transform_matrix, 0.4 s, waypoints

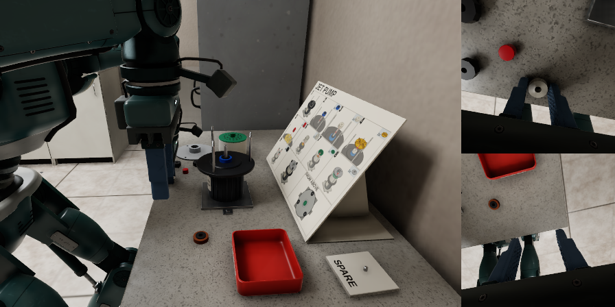R 392 -266 217, 0 1 -100, 1 -100 -1, 50. L 335 127 13, 0 1 -100, 1 -100 -1, 30. Base. Camera 462 -614 404, 6 92 -40, 100 -6 0
right matrix: 1.000 0.015 0.001 0.392 0.015 -1.000 0.009 -0.266 0.001 -0.009 -1.000 0.217; gripper: 0.050
left matrix: 1.000 0.012 0.003 0.335 0.012 -1.000 0.007 0.127 0.003 -0.007 -1.000 0.013; gripper: 0.030
base: 0.000 0.000 0.000

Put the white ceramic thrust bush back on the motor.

left matrix: 1.000 0.012 0.003 0.335 0.011 -1.000 0.006 0.127 0.003 -0.006 -1.000 0.022; gripper: 0.000
